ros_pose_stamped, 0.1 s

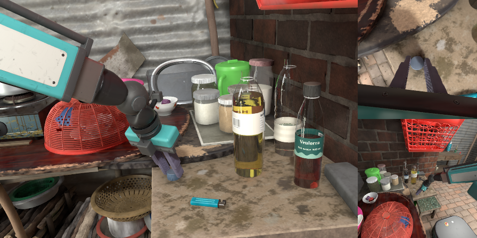R 479 399 664, 26 38 -89, 83 -56 0, 32. Camera 496 -339 1067, 2 94 -33, 100 -5 -9
pose: {position: {x: 0.4790, y: 0.3994, z: 0.6638}, orientation: {x: -0.858, y: -0.456, z: -0.208, w: 0.110}}
gripper: {position: 0.0323}

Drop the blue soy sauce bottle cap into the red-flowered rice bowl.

pose: {position: {x: 0.4792, y: 0.3999, z: 0.6675}, orientation: {x: -0.858, y: -0.456, z: -0.207, w: 0.109}}
gripper: {position: 0.0272}
